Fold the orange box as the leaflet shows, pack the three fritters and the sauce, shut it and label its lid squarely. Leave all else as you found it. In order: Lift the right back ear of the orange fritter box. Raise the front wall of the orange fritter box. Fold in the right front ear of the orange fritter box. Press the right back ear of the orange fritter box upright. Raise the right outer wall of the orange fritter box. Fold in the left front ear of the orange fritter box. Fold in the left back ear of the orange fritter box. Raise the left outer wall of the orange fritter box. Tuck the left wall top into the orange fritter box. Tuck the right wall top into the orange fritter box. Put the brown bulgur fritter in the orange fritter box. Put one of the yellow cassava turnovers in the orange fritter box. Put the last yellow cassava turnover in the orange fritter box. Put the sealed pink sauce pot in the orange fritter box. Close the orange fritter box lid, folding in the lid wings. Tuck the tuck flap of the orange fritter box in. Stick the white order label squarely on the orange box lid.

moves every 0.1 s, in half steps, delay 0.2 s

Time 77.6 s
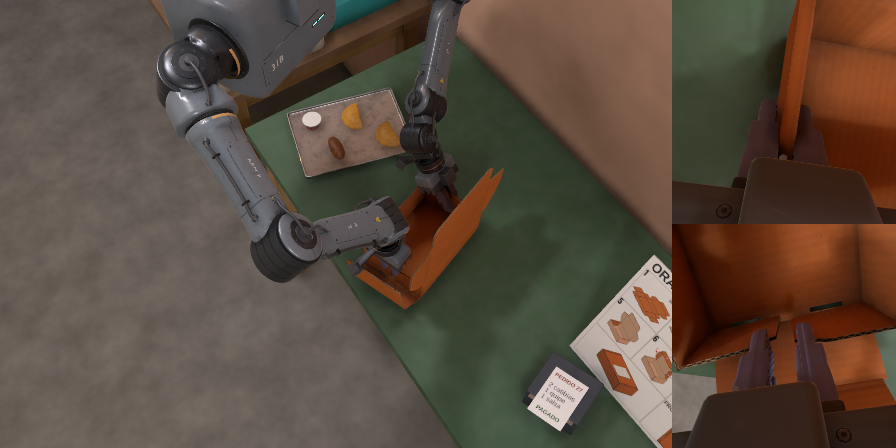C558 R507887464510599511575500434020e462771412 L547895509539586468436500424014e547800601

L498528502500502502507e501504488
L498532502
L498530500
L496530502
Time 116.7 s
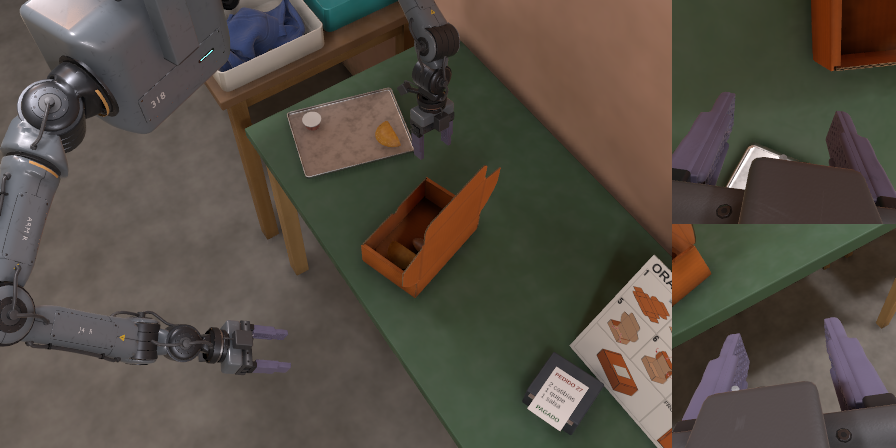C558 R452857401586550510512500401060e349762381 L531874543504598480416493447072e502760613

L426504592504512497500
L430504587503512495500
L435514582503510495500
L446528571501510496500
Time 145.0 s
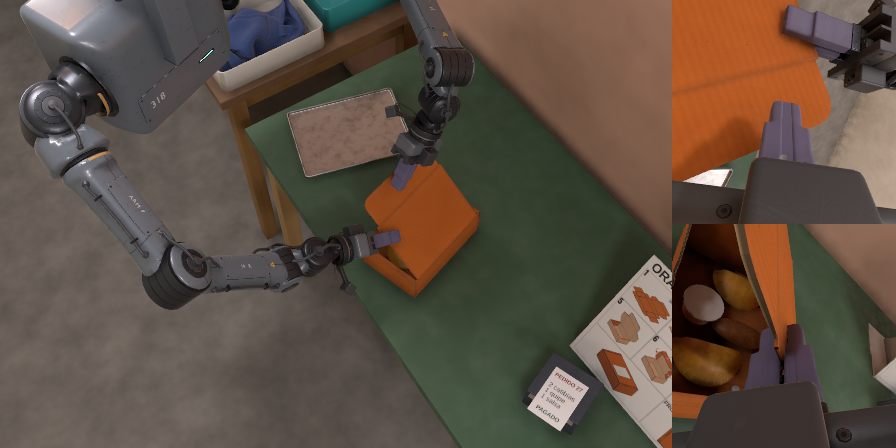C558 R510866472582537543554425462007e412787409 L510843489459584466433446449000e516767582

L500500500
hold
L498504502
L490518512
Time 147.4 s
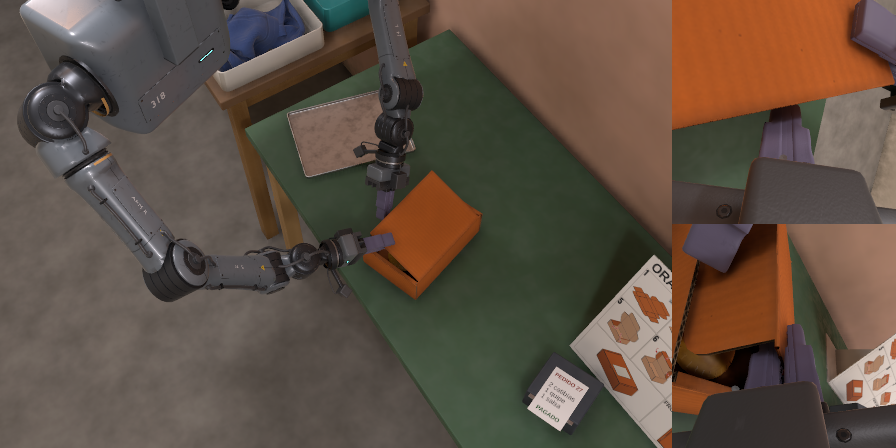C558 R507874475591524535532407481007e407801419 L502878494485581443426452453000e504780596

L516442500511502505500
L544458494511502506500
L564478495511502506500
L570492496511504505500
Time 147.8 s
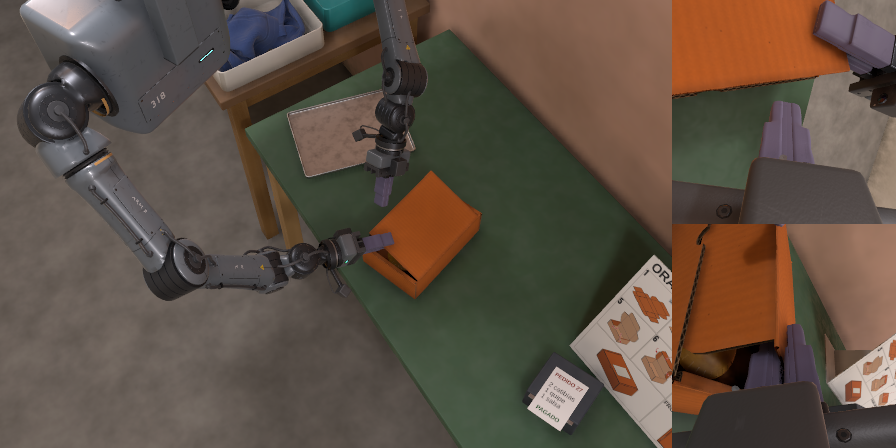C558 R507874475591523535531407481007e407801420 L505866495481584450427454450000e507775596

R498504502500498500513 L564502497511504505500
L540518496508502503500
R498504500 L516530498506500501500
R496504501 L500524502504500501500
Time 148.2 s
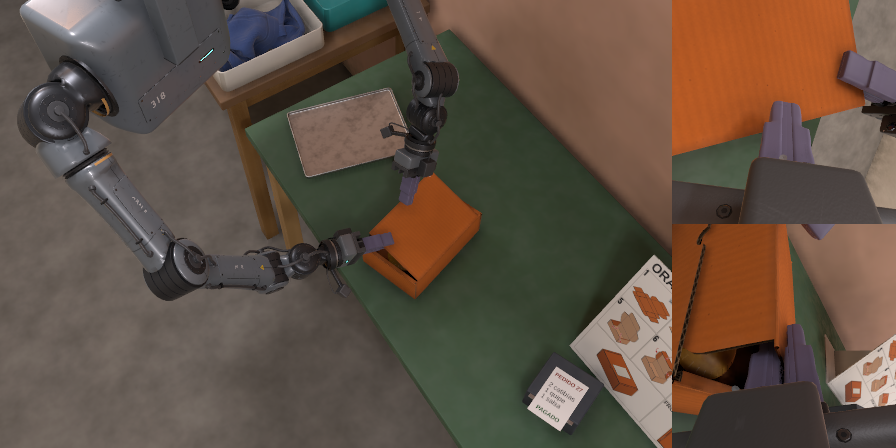C558 R507874475590523536531407481007e407801420 L518867494477587457427455448000e511775588

R498500500500500500500 L498512502
R498498500
R493498497
R476494489e474502477
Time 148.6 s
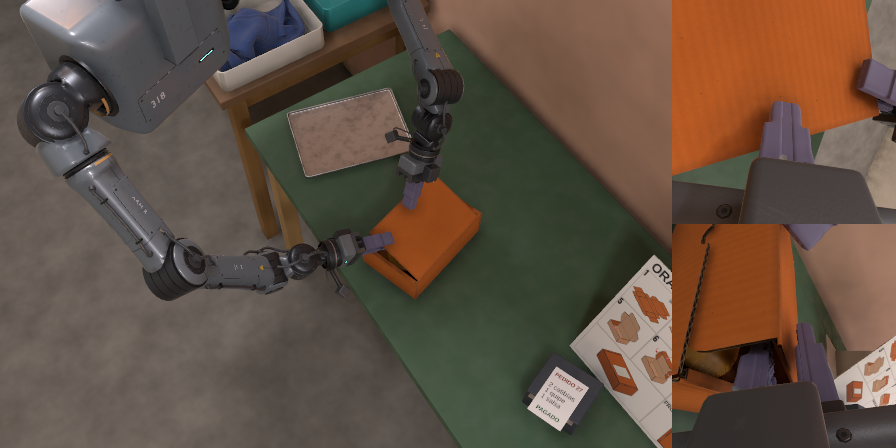C558 R506875475590524536532407482020e407801420 L518869494476588458428455447000e511776586

R459486480500500500537 L500508502
R443478466 L495520505
R436472451498500500500e448474435 L491530507e498504498
R444466431496500503500e439464428 L491534507
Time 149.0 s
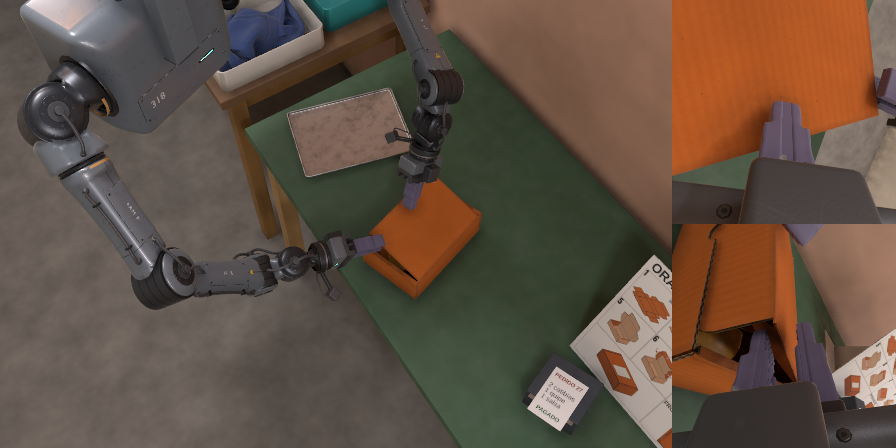C558 R500873472590524535532407482020e402800415 L518870494477588458428455447000e511777586

R456460421494500503500e448452431 L493532507
R469456414492500503500e458442435 L493534507
R473458411492500503500e451444440 L495532505
R473458409492500503500e440448448 L497528505
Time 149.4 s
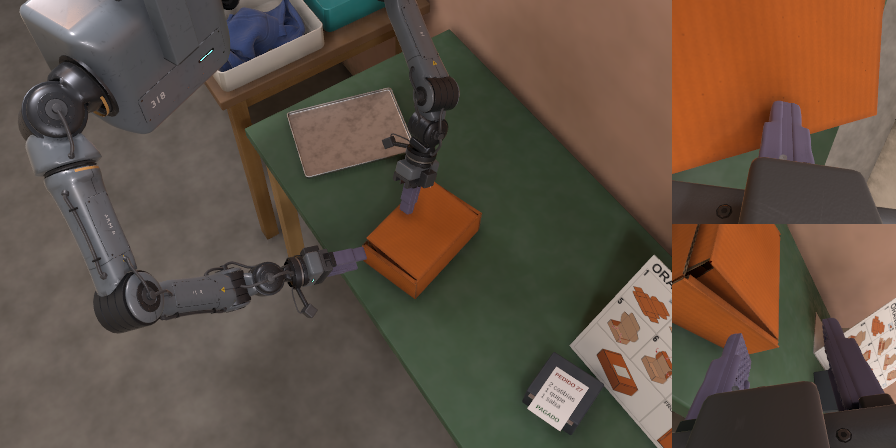C558 R488863454590528534534407486057e388789396 L516878496477588458427456447000e510779585

R473458411492500503500 L496516503
R475456411492500503500 L498488502
R473458411493500505500 L499460496
R473458411493500505500e435450473 L508434483498502498500
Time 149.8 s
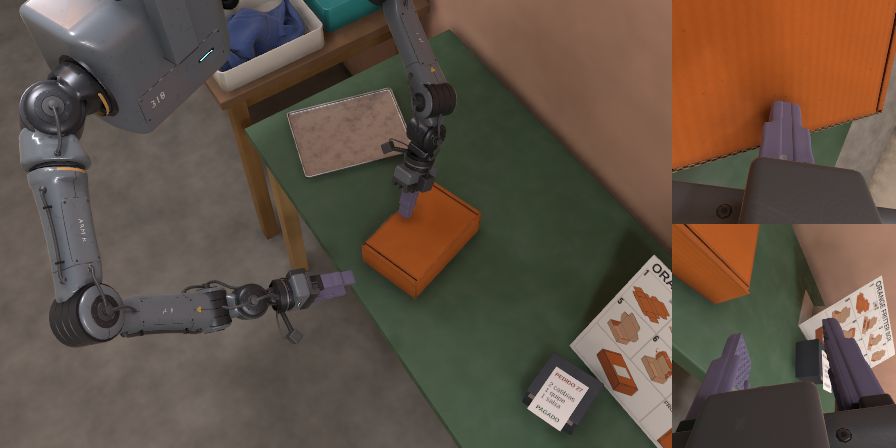C558 R482854433589532532536407491057e376776385 L516881496477588458428456447000e509780585

R475456409492500503500e436452479 L514418468497504496500
R473456409492502503500e447448481 L519414453497504494500
R475456409493502505500 L522418442497504494500
R473458409493500505500 L521418438497506494500
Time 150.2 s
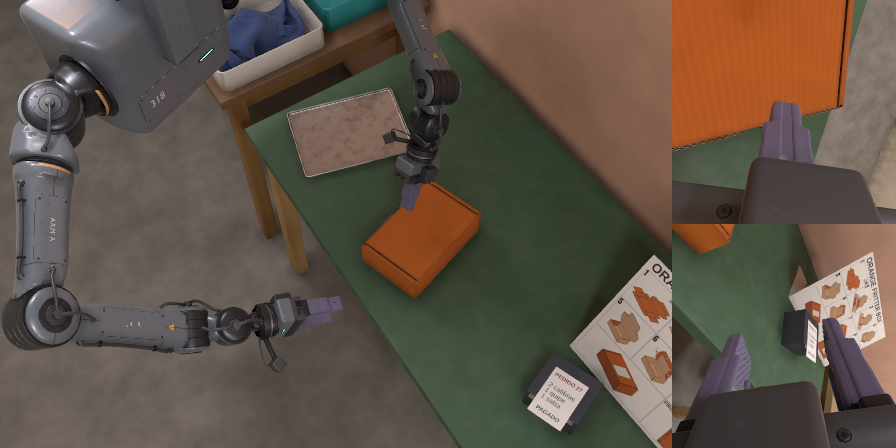C558 R476844413589536529539408496057e363764380 L518864490479588457425457449000e512774585

R475456409492500503500 L521418438497506492500
R473456409494500503500 L524420440495506493500
R473458411495500505500 L522422440495506495500
R473458409493502505500e468462501 L522420440497506494500
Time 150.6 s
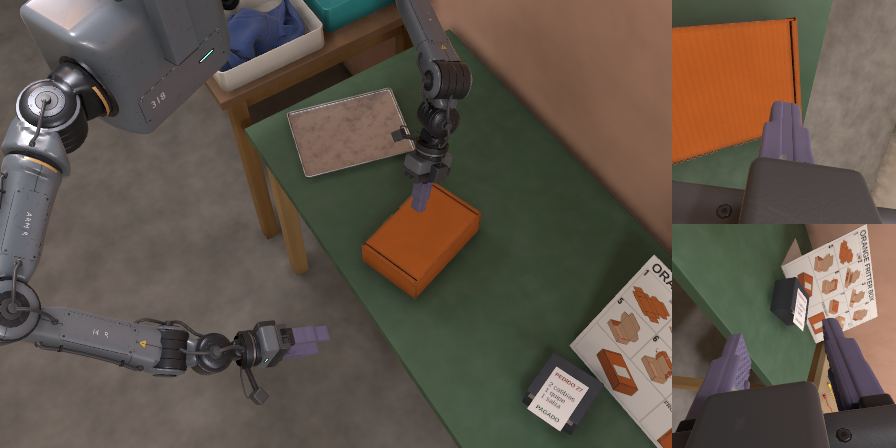C558 R470835396588540527542409501057e354757379 L523848478481588456421460453000e516771579

R475456409490502503500 L524420440497504492500
R475456409492500503500 L523420438495504493500
R473456409493500505500 L522422440495506495500e515462447
R473456409493502505500 L523418438497506494500
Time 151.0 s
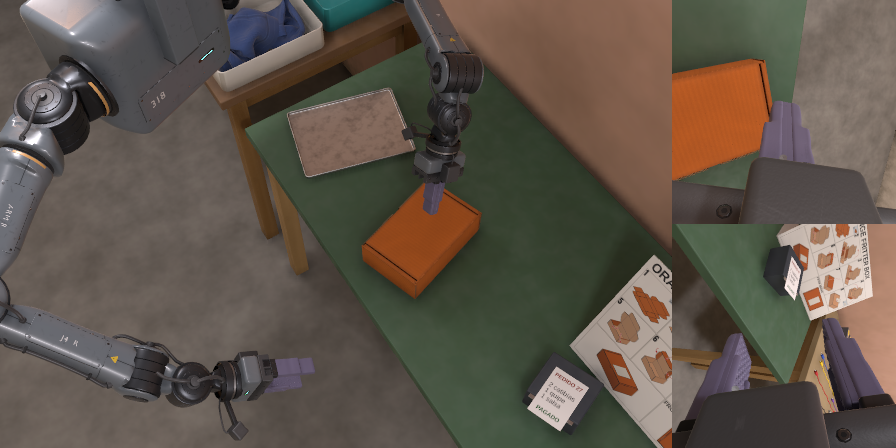C558 R464826375586544524544411506057e346749379 L528830465484587454418462458000e519765569

R475456409492502503500 L524418440497506492500
R475456409492500503500 L522420440497506492500
R473456409493500505500 L522422440495504493500e504446445
R473456409493502505500 L521420438495504493500e502436443
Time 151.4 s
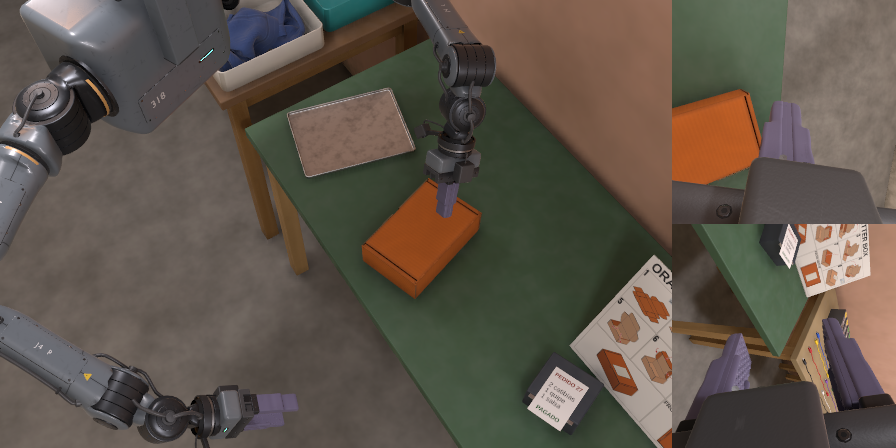C558 R458816355585548520547412510057e342745380 L533812451486587452414465463000e522757556

R475456411492502503500 L522424442497506494500e494432442
R473458411493500505500 L517438453497504494500e493440454
R473456409493500505500 L513454466497502496500
R475456409490502503500 L508478485
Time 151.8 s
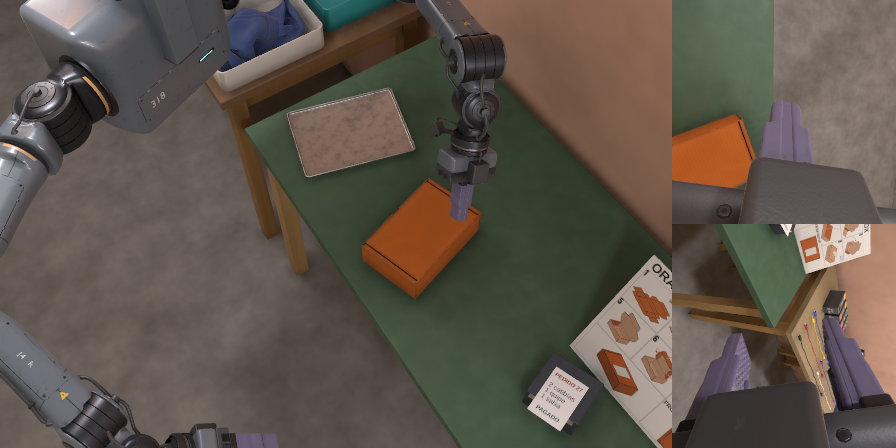C558 R451805332583553517551415515057e344740379 L538794437488586450411469467000e521740541

R476460415492502503500 L501494496
R478468430495500505500 L500500500500500498500
R485476450494500503500 L500500500
R494486475
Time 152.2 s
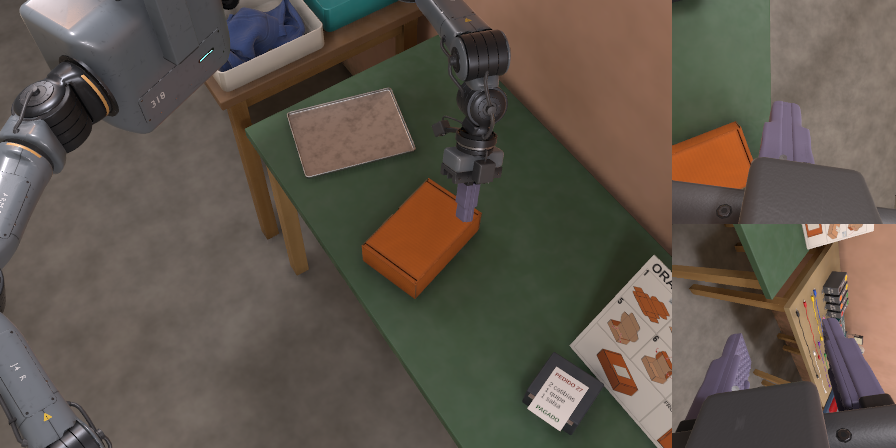C558 R446797315582555514553417519057e351737378 L539791435489585449410469468000e521738539

hold
hold
hold
hold
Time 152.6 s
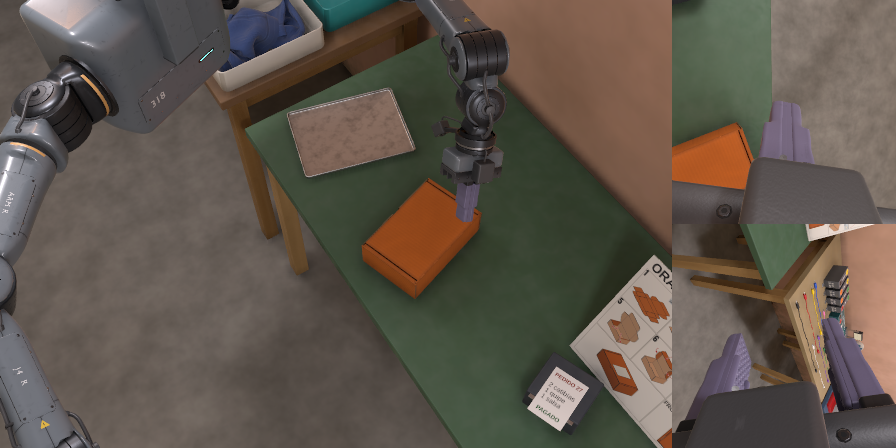C558 R445794311582556512553418521057e356736377 L539791435489585449410470468000e521738539

hold
B501501503
B505503513
R502500500 B510507528
B515510542
B519513553
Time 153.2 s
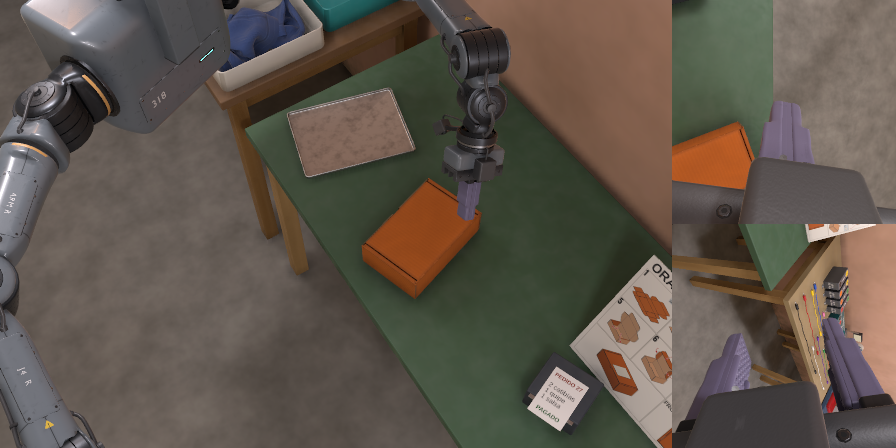C558 R448794311581556514553418521057e359737377 L540791437490585449411469467000e522738541

B522515561
B524517568
B525518572
B525518571
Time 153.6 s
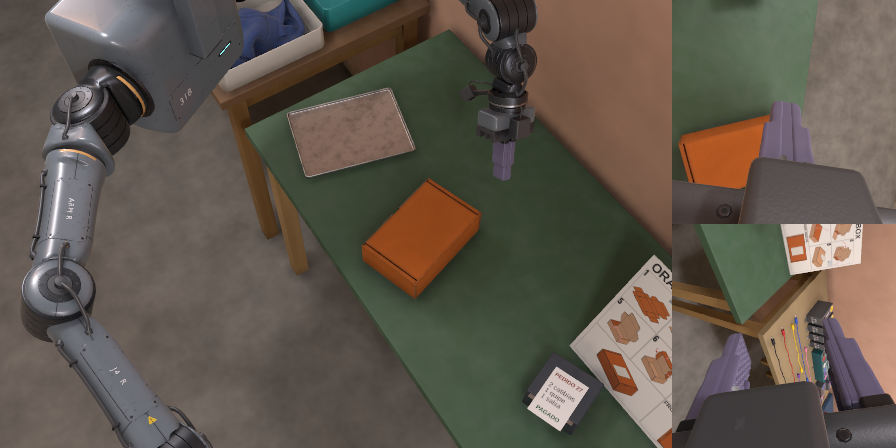C558 R490794322578556526549418529057e391737373 L561791461498585448417470453000e526738560

B524517568
B522516563
B519514554
B515511543
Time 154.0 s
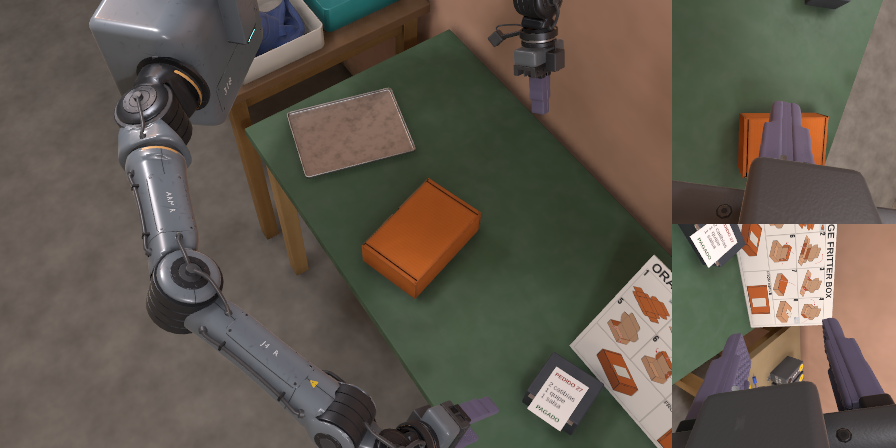C558 R549794352570556545540418540057e445737378 L585791504511585449431470434000e526738594

B511507530
B506503515
hold
hold
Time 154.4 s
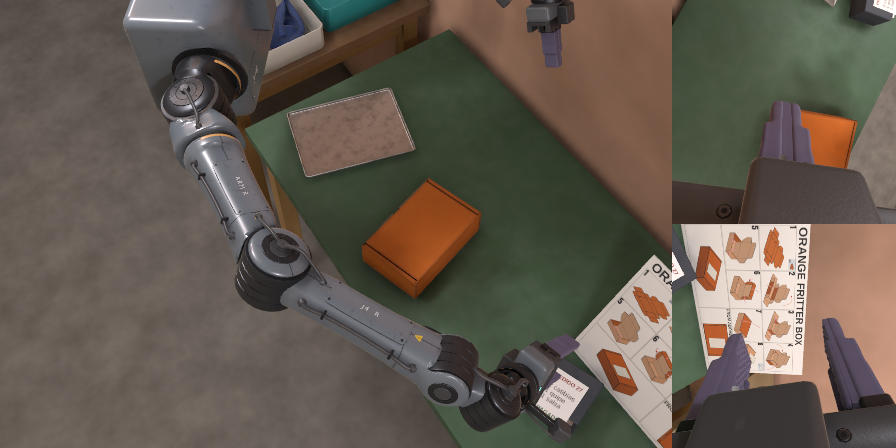C558 R575794372564556552535418545057e465736383 L593791527517585451439470427000e524738607

hold
hold
hold
hold
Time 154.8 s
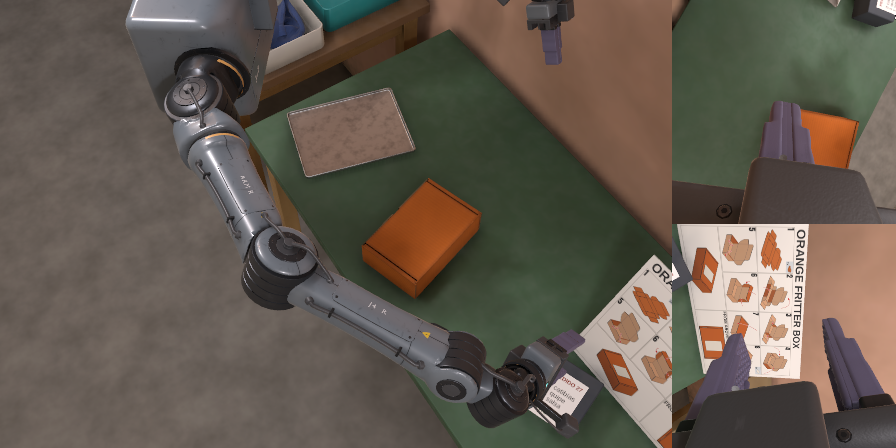C558 R575794371564556552535418545057e464737383 L592791526517585451439470427000e524738607

hold
R500504500 L500504500
R500512500e500512500 L500512500e500512500
R500522500e500522500 L500522500e500522500
R500530500e500530500 L500530500e500530500
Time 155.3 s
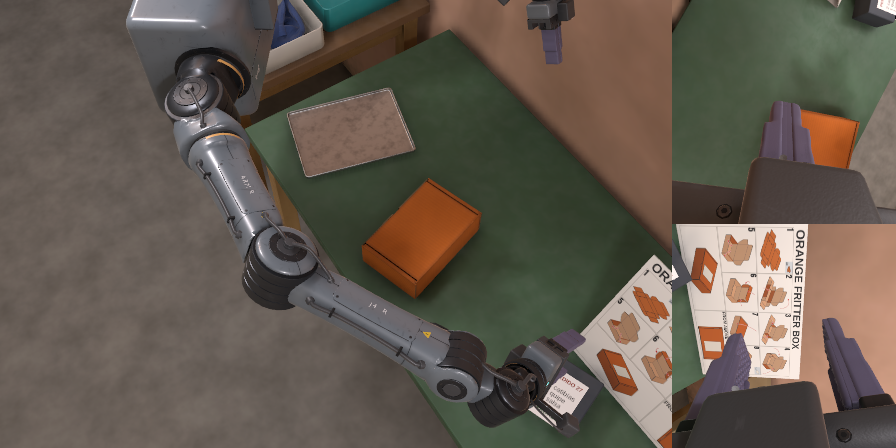C558 R575795371564556552535418545057e465737383 L593791526517585451439470427000e524738607

R500534500e500538500 L500534500e500538500
R500542500e500544500 L500544500e500544500
R500550500e500546500 L500550500e500546500
R500554500e502548501 L500554500e499548502
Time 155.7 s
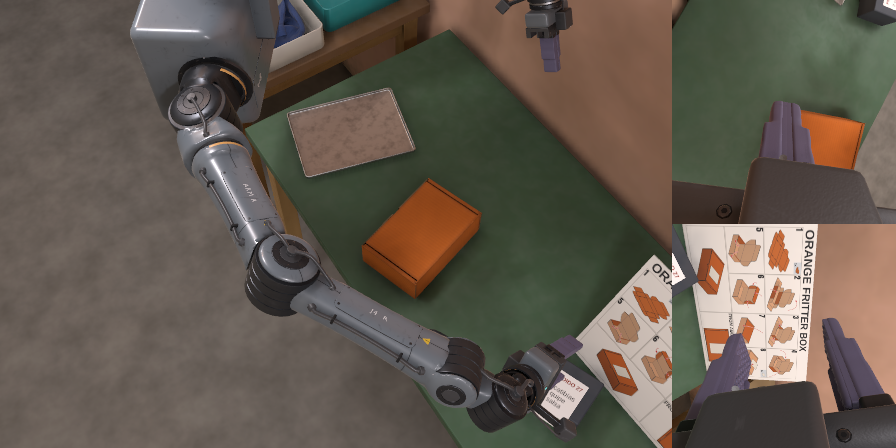C558 R575801371564556552535418545057e465743383 L593798526517585451439470427000e524745607

R500548500e500544500 L500546500e499546502
R500544500e500544500 L500544500e500544500
R500540500e500542500 L500540500e500540500
R500540500e500540500 L500538500e500540500
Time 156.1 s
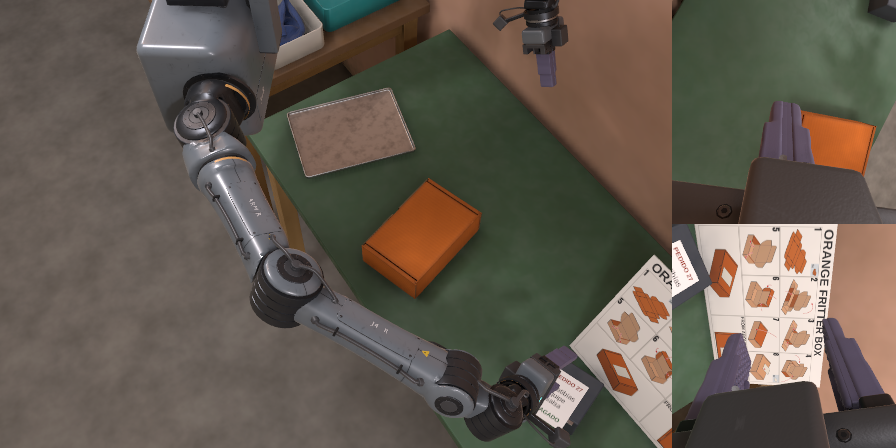C558 R575813371564556552535418545057e465756383 L593810526517585451439470427000e524758607

R500540500e500540500 L500540500e500540500
R500536500e500536500 L500538500e500538500
R500534500e498534499 L500534500e500534500
R500538500e498538499 L500538500e500538500
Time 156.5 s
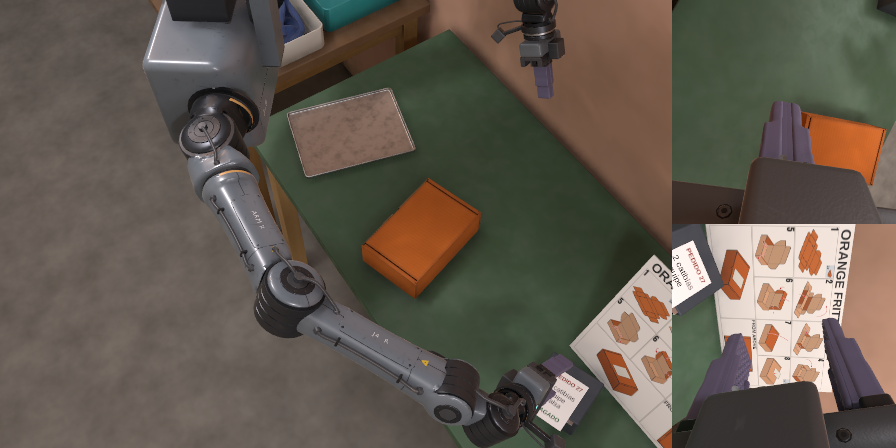C558 R575822371564556552535418545057e465763383 L593818526517585451439470427000e524765607

R500544500e500544500 L500544500e500544500
R500544500e500544500 L500544500e500544500
R500544500e500544500 L500544500e500544500
R500540500e500542500 L500540500e500542500
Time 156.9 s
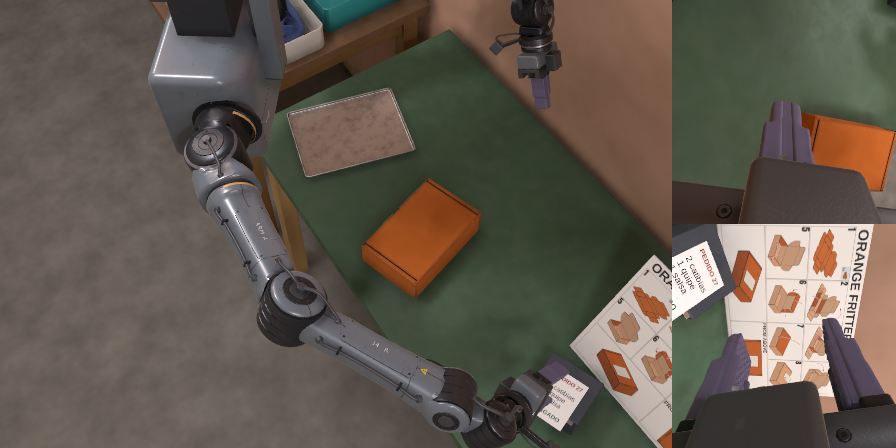C558 R575830371564556552535418545057e465772383 L593827526517585451439470427000e524773607

R500540500e500542500 L500540500e500542500
R500542500e500542500 L500540500e500542500
R500542500e500540500 L500540500e500540500
R500540500e500540500 L500540500e500538500
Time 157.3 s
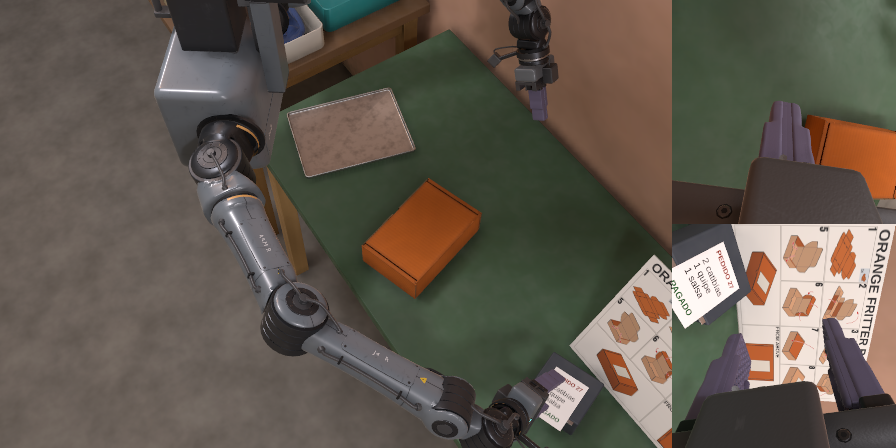C558 R575841371564556552535418545057e465784383 L593837526517585451439470427000e524785607

R500540500e500542500 L500542500e500540500
R500540500e500542500 L500542500e500542500
R500540500e500540500 L500540500e500542500
R500540500e500538500 L500538500e500540500
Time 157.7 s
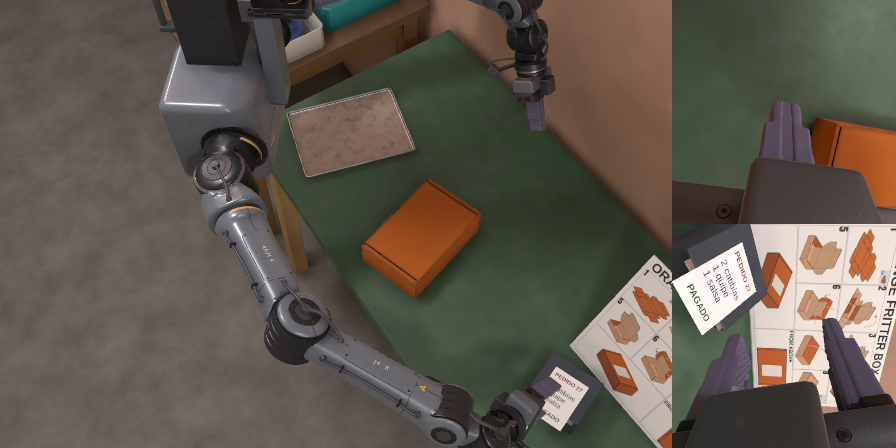C558 R575849371564556552535418545057e465790383 L593845526517585451439470427000e524792607

R500538500e500538500 L500538500e500538500
R500536500e500538500 L500538500e500538500
R500532500e498536499 L500532500e500536500
R500526500e498532499 L500524500e500532500
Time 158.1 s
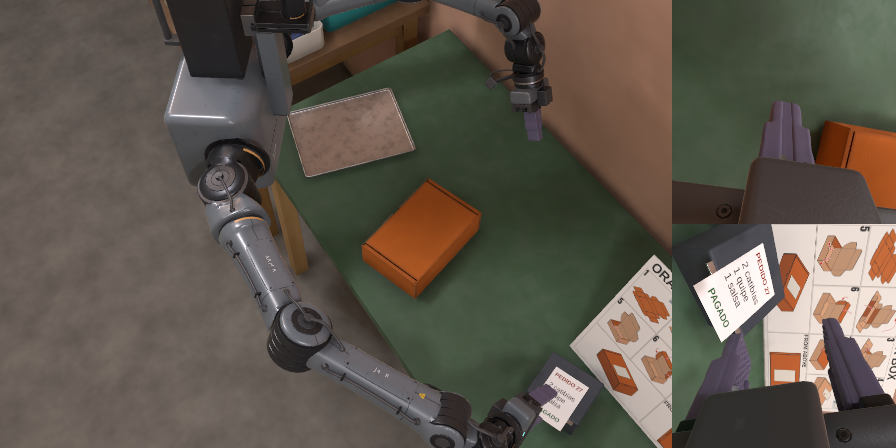C558 R575858371564556552535418545057e465799383 L593854526517585451439470427000e524801607

R500518500e498522499 L500518500e500522500
R500508500 L500510500
hold
hold
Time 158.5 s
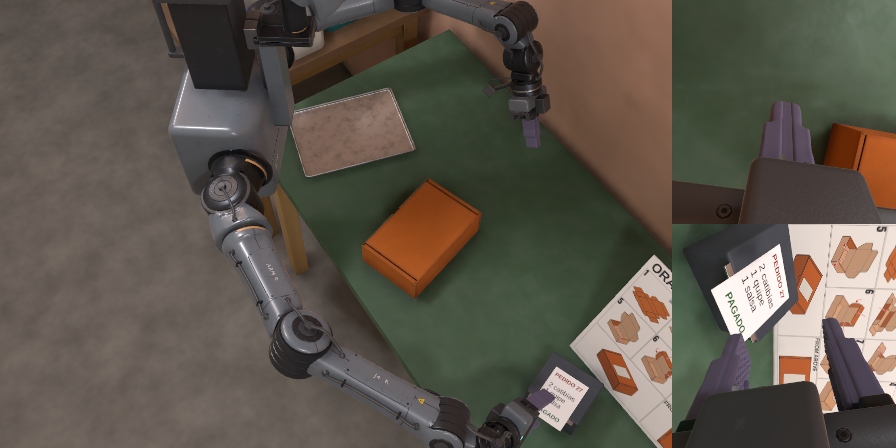C558 R575864371564556552535418545057e464806383 L592860526517585451439470427000e524808607

hold
hold
R502506501
R505530498500502500500
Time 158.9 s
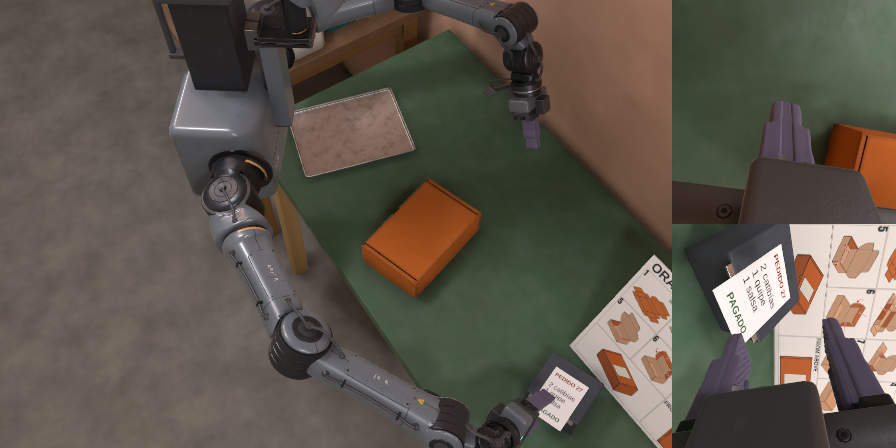C558 R575864371564556552535418545057e464806383 L592860526517585451439470427000e524808607

R510556498
R517566507500502500500
R526556515500502500500
R527540518
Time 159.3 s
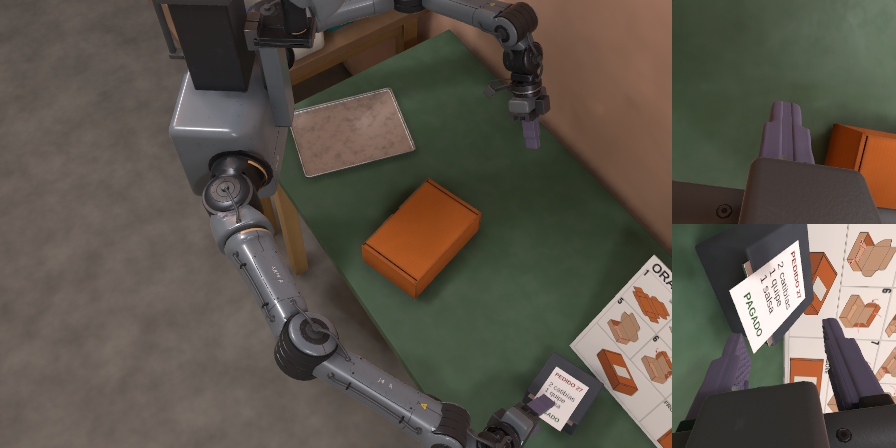C558 R577874372564556552536418545057e468812385 L592861526517585451439470427000e524808607

R524524516
R513514510
R507506505
hold
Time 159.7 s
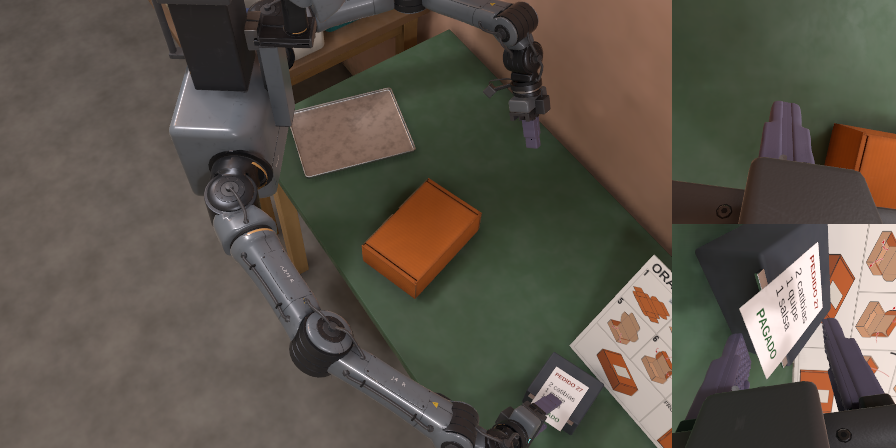C558 R582880375565556551536418544057e473816388 L593860527517585451439470427000e524808607

hold
R500500500500500500460
R500500500500500500460
R500500500500500500460
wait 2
R500502500500500500460
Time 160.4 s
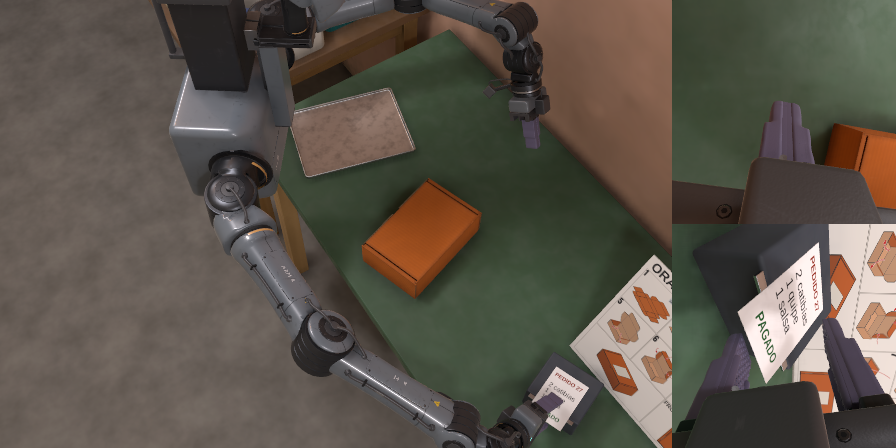C558 R583880375565556551536418544057e473817388 L592861526517585451439470427000e524808607

R500502500500500500469
R500500500
hold
hold
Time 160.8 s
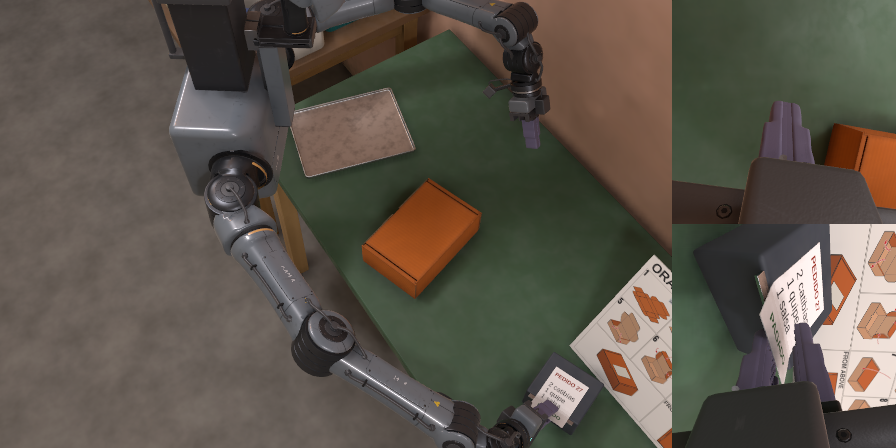C558 R583881375565556551536418544017e474817388 L592861526517585451439470427000e524808607

R500498500
R500486500
R498472499
R492460492
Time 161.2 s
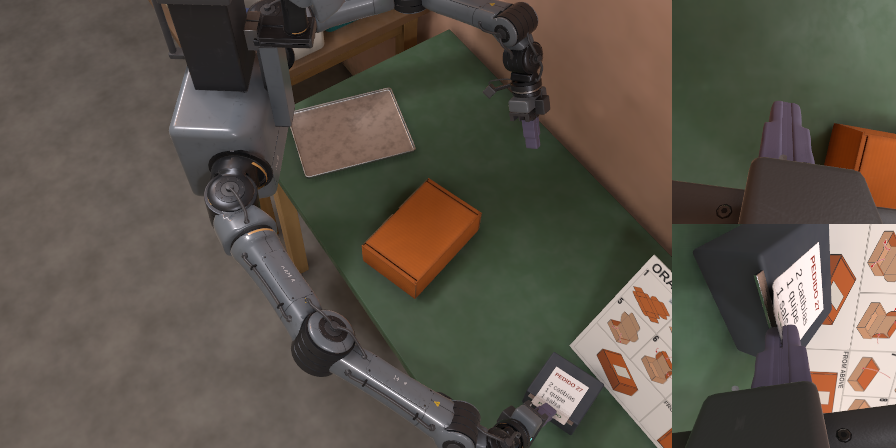C558 R583880375565556551536418544000e473817388 L592861526517585451439470427000e524808607

R485452485500502500500
R484448502501504498500
R485454526502510496500
R489474558502516496500
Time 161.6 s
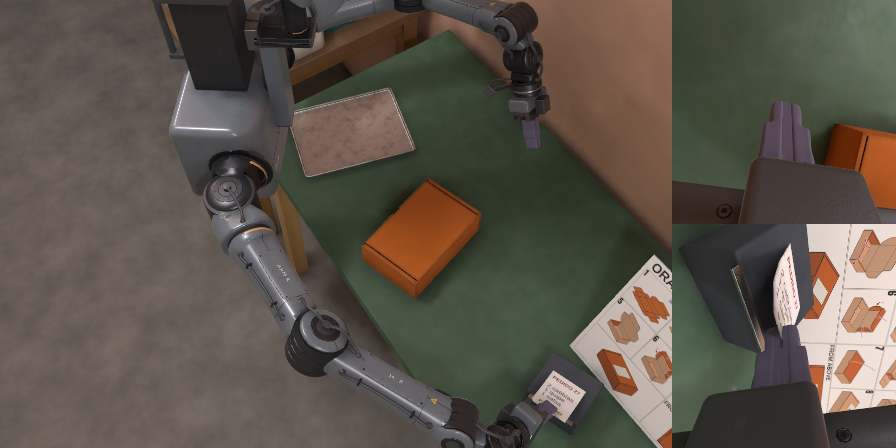C558 R581872374565556551536418544000e470811386 L592861526517585451439470427000e524808607

R495492586502522494500
R501498602504524491500
R500498604504524491500
R500498604504524491500
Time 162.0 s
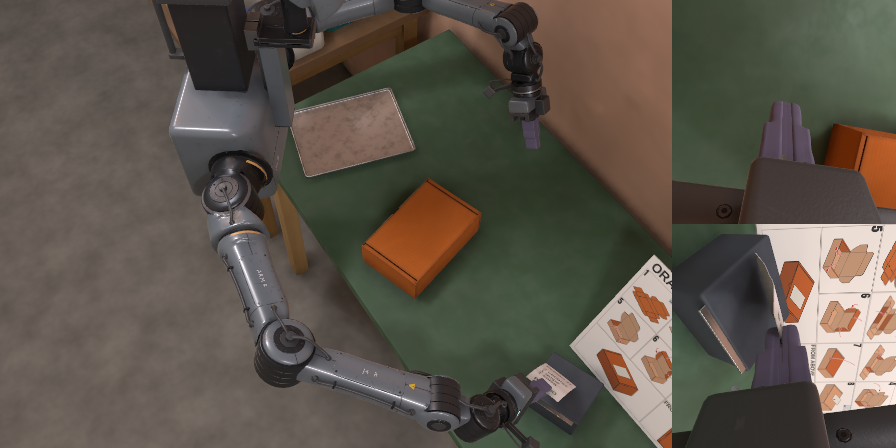C558 R579866385573554543539416539000e456808380 L592861526517585451439470427000e524808607

R500498604504524491500e491502496
R500500604503524493500e509502499
R499500601503524493500e523504507
R499502601503524493500e534506507
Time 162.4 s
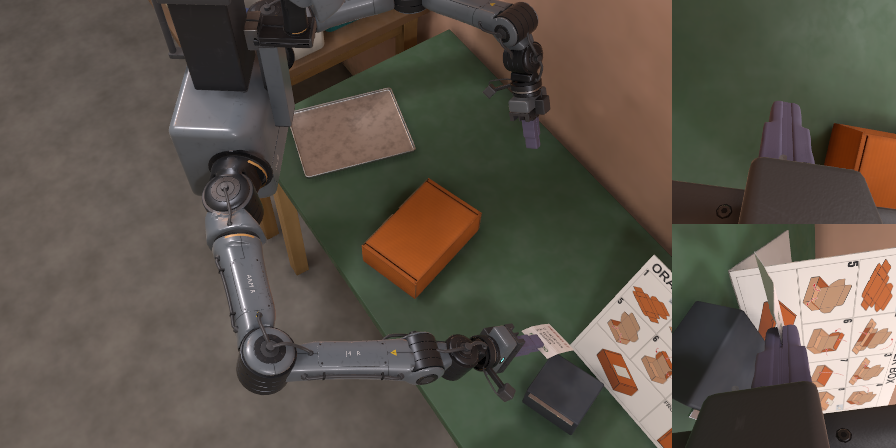C558 R579865409583547530539413529000e449810378 L592860526517585451439470427000e524808607

R499498601504524491500e549502514
R499500601504524491500
R499500601503524493500
R499500601503524493500
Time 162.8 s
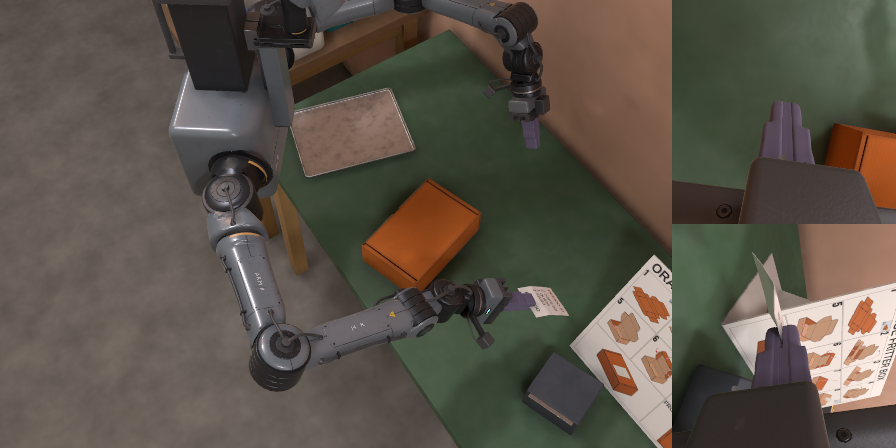C558 R579865431590541515538410519000e457810380 L592861526517585451439470427000e524808607

R500498600504524491500
R497500601504524491500e595518563
R497500601501524492500
R497498601501526492500
